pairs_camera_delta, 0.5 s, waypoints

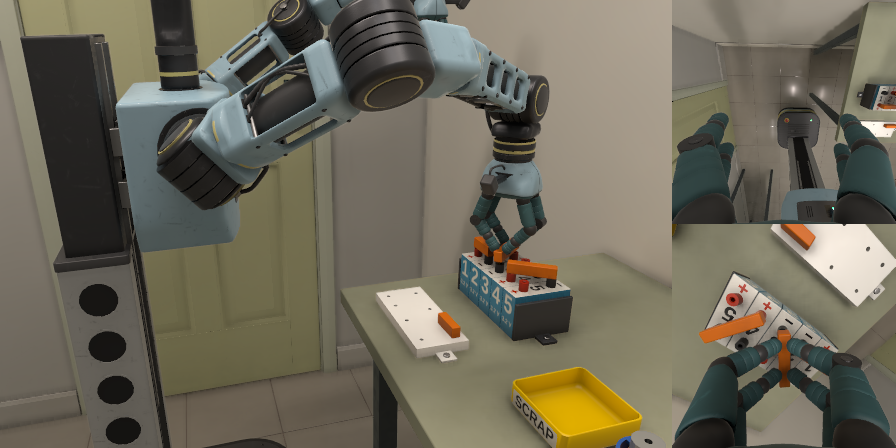R 265 29 855, 3 94 34, -78 -20 60, 4, tips 19 -10 128, 19 10 128, -19 11 128, -19 -10 128. L 187 -340 1141, 2 94 34, 26 32 -91, 112, tips 19 66 131, 19 -66 131, -19 -66 131, -19 66 131. Base. Camera 434, -2 -94 -34

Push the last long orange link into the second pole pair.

R: position x=+1 y=+23 z=+7 rotation rx=-0.1 ry=+0.0 rz=+0.2 grip=-4 thumb thumb_x=+0 thumb_y=+6 thumb_z=-2 index index_x=+0 index_y=-12 index_z=-5 middle middle_x=+0 middle_y=-13 middle_z=-5 ring ring_x=+0 ring_y=+12 ring_z=-5 | L: position x=+0 y=+1 z=+0 rotation rx=+0.0 ry=+0.0 rz=+0.1 | base forward=+0 left=+0 turn_left=+0.0
